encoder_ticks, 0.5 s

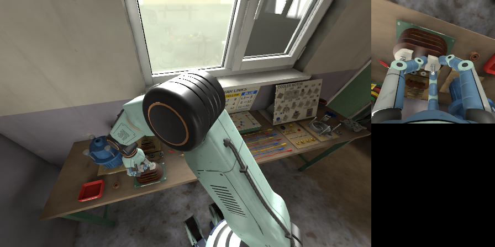R joints -32 27 102 -9 43 -27, 398 261 823, -1 -1 -100, 43 90 -1, 26, tips 0 -21 146, 19 10 146, -18 10 146. Torso joints 177. Base. Head -26 46. Camera 51 175 1428, 63 -30 -72, -44 -90 0
1683,2351,3204,1949,2543,1746,26,0,-21,146,19,10,146,-18,10,146,177,0,0,2048,1754,2569

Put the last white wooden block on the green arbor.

1682,2355,3202,1948,2544,1748,36,0,-25,146,23,12,146,-22,13,146,177,0,0,2048,1754,2569
